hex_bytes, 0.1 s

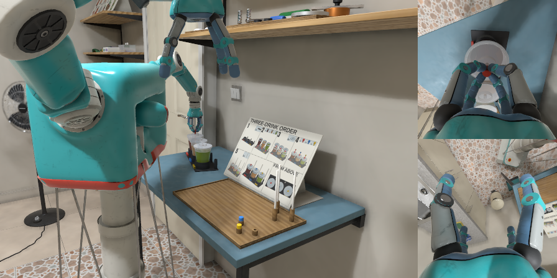R -19 22 531, 0 100 0, 62 0 78, 126, tips 0 -73 123, 72 0 123, 0 72 123, -72 0 123. L -74 401 1714, 1 100 1, 50 -1 87, 10, tips 0 11 122, 12 0 122, 0 -13 122, -12 0 122. Base. Camera 549, 0 25 97, 100 0 0

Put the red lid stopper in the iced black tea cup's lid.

800800800800800800000800800800800800800800800800800800800800800800800800800FFF800800800800800800800800800800800800800800800
